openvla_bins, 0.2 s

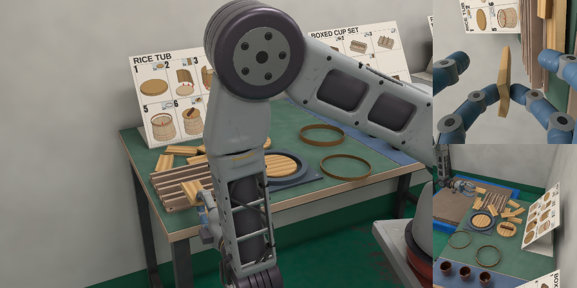R -16 123 878, -31 -39 87, -1 91 41, 62, tips 18 -39 147, 18 39 147, -18 10 146, -18 -10 147. Camera 562, -5 -90 -44

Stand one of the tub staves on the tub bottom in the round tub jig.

135 104 136 118 169 168 126 128 128 128 128 128 128 128 128 128 128 128 128
